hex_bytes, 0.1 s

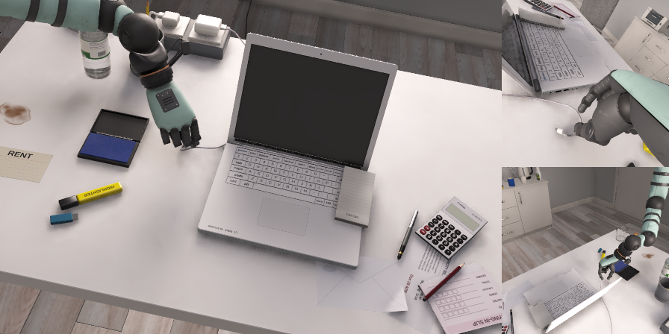R -41 853 830, 14 99 10, 52 1 -86, 6, tips 15 31 124, 22 62 125, 5 43 74, -11 40 66, -27 37 60. Base. Camera 1628, 8 74 67, 99 -11 0

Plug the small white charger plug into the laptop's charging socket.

80B7DE7EA7F97517D0EE2800800800800800800800800800800800800800800800800800800
